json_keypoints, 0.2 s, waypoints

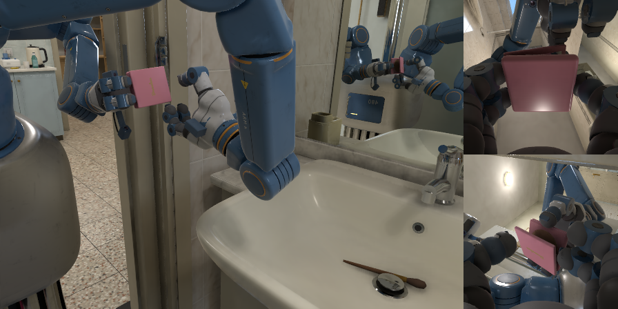R 346 -211 1097, -10 91 41, 0 42 -91, 41, tips 0 -34 108, 15 32 110, -16 28 109. L 300 -156 1109, 18 -95 24, 98 19 0, 58, tips 0 41 115, 16 -39 117, -14 -40 117. Camera -6 -704 1196, 66 67 -33, 72 -69 2
{"right": {"points": [357.3, -320.1, 1047.4, 345.4, -224.1, 1124.9, 345.7, -198.6, 1069.0], "thumb": [0.0, -33.8, 107.9], "index": [15.2, 32.4, 109.5], "middle": [-15.5, 28.0, 109.5]}, "left": {"points": [278.5, -41.5, 1079.6, 338.2, -148.7, 1108.6, 261.8, -163.1, 1108.5], "thumb": [0.0, 40.7, 115.4], "index": [16.4, -39.4, 117.1], "middle": [-14.0, -39.9, 117.0]}}

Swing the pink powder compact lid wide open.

{"right": {"points": [359.0, -327.2, 1062.0, 343.3, -224.4, 1129.7, 343.4, -204.3, 1069.8], "thumb": [0.0, -33.8, 108.2], "index": [15.2, 32.5, 109.8], "middle": [-15.5, 31.5, 109.5]}, "left": {"points": [278.3, -41.2, 1080.0, 330.6, -149.8, 1109.0, 268.9, -161.5, 1109.0], "thumb": [0.0, 21.1, 109.5], "index": [16.7, -23.7, 113.2], "middle": [-13.7, -23.5, 112.9]}}
